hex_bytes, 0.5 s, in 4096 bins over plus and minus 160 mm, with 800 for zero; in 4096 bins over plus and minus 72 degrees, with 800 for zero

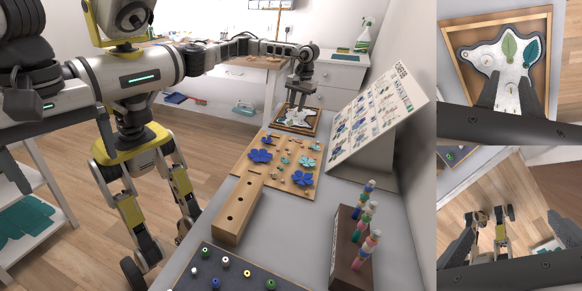R -227 220 272, 0 100 0, -73 0 -68, 110. L 318 386 860, -3 100 1, -68 -3 73, 30. Base. Camera 457, 0 56 83, 100 0 0

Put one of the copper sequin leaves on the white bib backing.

800800800800800800000A7D62D7FD8137FF410BB2800800800
